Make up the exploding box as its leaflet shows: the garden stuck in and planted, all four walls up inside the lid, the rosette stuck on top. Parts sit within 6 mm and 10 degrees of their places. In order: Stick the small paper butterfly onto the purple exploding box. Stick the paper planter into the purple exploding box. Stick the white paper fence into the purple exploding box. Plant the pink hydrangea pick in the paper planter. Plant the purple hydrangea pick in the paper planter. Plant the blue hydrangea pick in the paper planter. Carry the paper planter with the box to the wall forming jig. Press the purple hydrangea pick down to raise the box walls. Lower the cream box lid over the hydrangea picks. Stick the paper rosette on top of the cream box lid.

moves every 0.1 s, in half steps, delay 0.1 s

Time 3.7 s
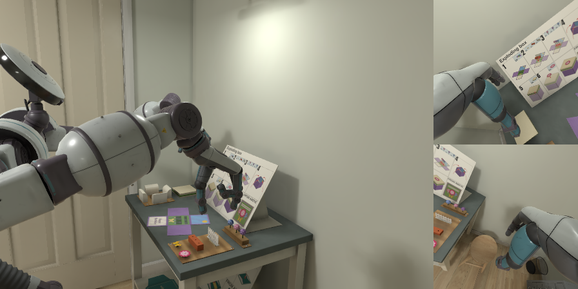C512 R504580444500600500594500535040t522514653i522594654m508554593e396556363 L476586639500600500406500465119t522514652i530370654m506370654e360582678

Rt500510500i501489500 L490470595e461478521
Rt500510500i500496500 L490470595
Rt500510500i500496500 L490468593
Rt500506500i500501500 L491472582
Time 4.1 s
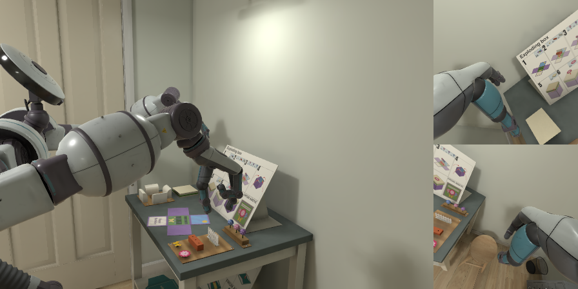C512 R504580444500600500594500535022t521526653i523584655m508554593e396555363 L473579660499600500406499465119t522514652i530370654m506370654e352578682

Rt500502499i501493499m500500499 L493480561
Rt500499500i499500500m500501500 L496488540
Rt500502500i500499500m500500501 L498492523
Rt500503501m500500501 L498496513
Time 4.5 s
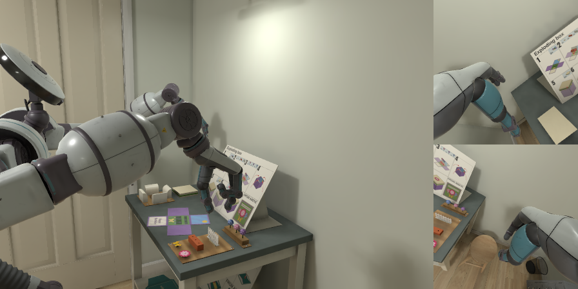C512 R504580444500600500594500535018t522530653i523581654m508555593e396555363 L472575672499600500406499465119t522514652i530370654m506370654e349576684

Rt500501500
Rt500508498i501491498m500500497
Rt500501500i500501500m500500499 L500500500
Rt500506499i500497499m500500498
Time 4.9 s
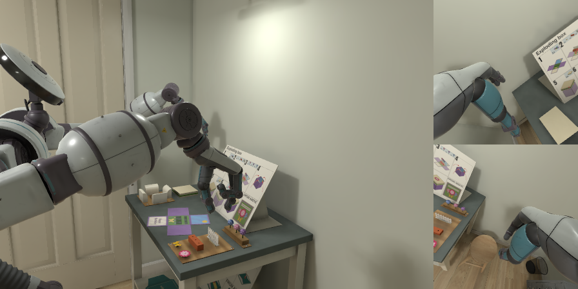C512 R504580444500600500594500535010t522535652i524578654m509554592e396555363 L471575673499600500406500465119t522514652i530370654m506370654e348576684

Rt501509498i501494498m500500496
Ri501493498
R499502502t499495501i499505502m500500502
R498506504m500500503
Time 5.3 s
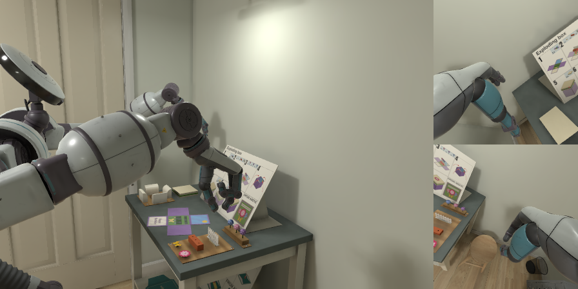C512 R504580444500600500594500535000t523543651i524573652m509554588e396555363 L471575673499600500406500465119t522514652i530370654m506370654e348576684

R498510504t499492502
R498510504502502501500m500500502
R497512505
R497514507
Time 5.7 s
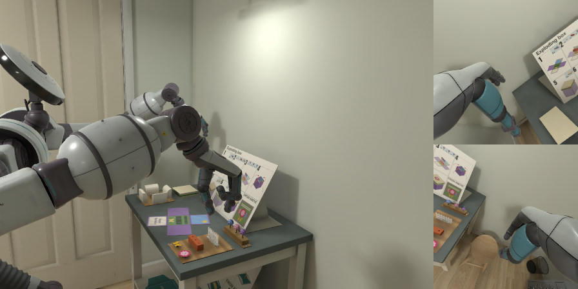C512 R504582445499600500594500534013t521534653i523581655m509554592e396557363 L471575673499600500406500465119t522514652i530370654m506370654e348576684

R496518509499502502500
R495520511
R493520514502502501500
R492522516502502501500e504516502 Le500502500
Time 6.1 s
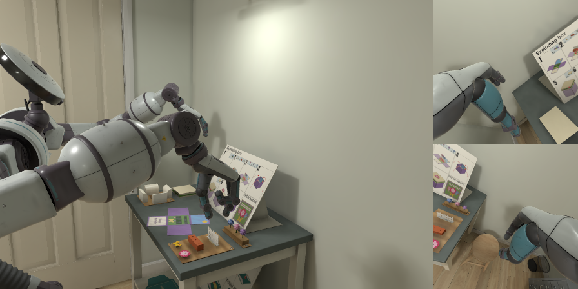C512 R503586447498600500594501533013t521534653i523582655m509554593e396558363 L471575673500600500406500465119t522514652i530370654m506370654e348576684

R494524517502502501500e504510500
R493522519502502501500e504510500
R491526522501502503500e507516503 Le500502500
R490526524e509516504
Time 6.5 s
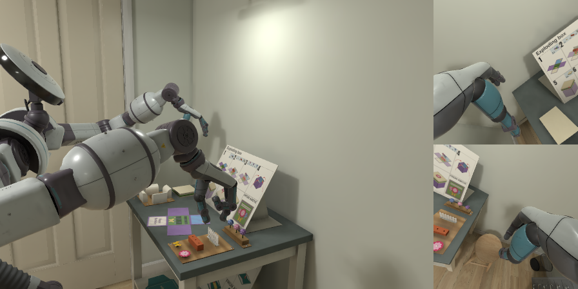C512 R501591451497600502595502532013t521534653i523582655m509554593e397561363 L471575673500600500406500465119t522514652i530370654m506370654e348576684

R490530531e510514503
R489532532502502501500
R489526532
R486528533502500501500e511512505
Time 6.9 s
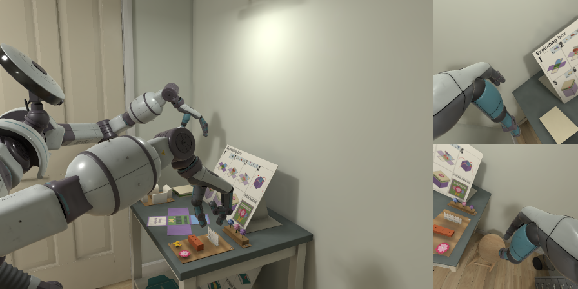C512 R498597457497600502595502530013t521534653i523582655m509554593e399564364 L471575673499600500406500465119t522514652i530370654m506370654e349576684

R486528538e513508506
R485526540e514510507 Le495494502
R484526541502498501500e517514511
R484524543e516508508
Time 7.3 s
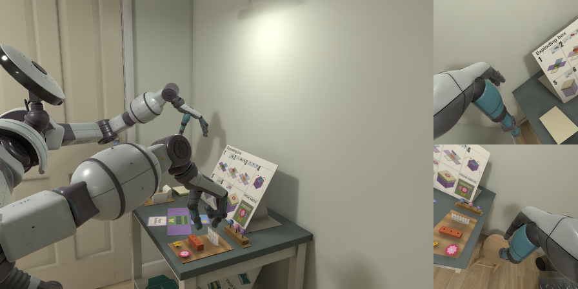C512 R495603466496600503595503531013t521534653i523582655m509554593e402567366 L471575673499600500406500465119t522514652i530370654m506370654e348576684

R483524545e518508509
R483522545501498498500e519508511
R480522546e516506508
R477520547503498499500e519502511
